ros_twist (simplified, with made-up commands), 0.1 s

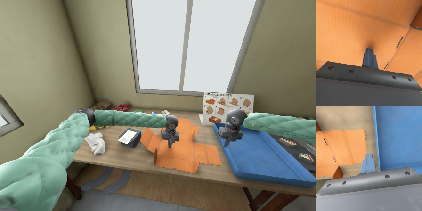R 701 -253 99, 0 0 -100, 18 -98 0, 0. L 680 84 15, 0 -1 -100, -8 100 -1, 0. Base. Camera 150 22 628, 85 23 -48, 26 -96 0

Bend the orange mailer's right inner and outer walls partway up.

right_twist: {linear: {x: -0.033, y: -0.006, z: -0.146}, angular: {x: 0.00, y: 0.00, z: -0.09}}
right_gripper: {position: 0.000}
left_twist: {linear: {x: 0.000, y: -0.010, z: 0.000}, angular: {x: 0.00, y: 0.00, z: 0.00}}
left_gripper: {position: 0.000}
cmd_vel: {linear: {x: 0.000, y: 0.000}, angular: {z: 0.00}}
